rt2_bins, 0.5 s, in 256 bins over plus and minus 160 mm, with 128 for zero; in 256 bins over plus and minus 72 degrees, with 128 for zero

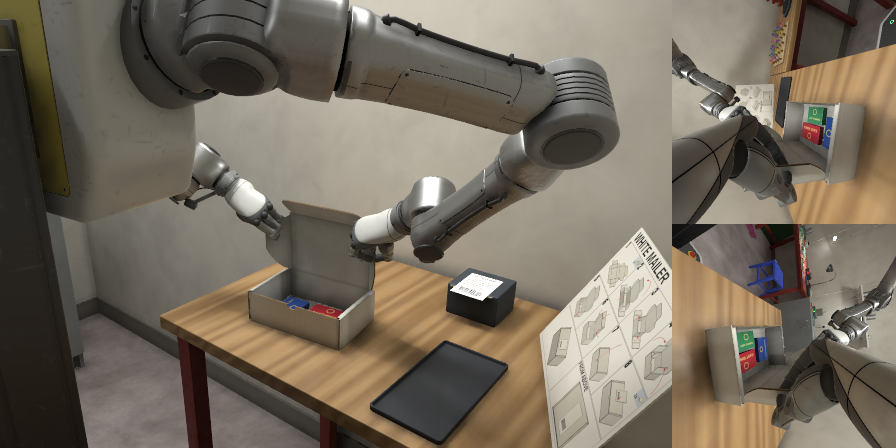R 564 -158 165, 60 27 -76, -42 91 -1, 0, tips 18 42 121, 20 57 123, 7 48 73, -11 44 65. L 560 93 165, 61 -25 -75, 39 92 1, 0, tips 18 -41 122, 20 -55 122, 7 -47 71, -11 -45 63. Base. Camera -362 -635 618, 80 49 -34, 52 -85 1

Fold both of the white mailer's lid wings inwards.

0 120 142 126 131 125 94 255 127 128 128 128 128 128 128 129 124 128 129 126 121 114 127 126 125 162 255 128 129 129 128 128 128 128 127 126 128 127 126 128 128 128
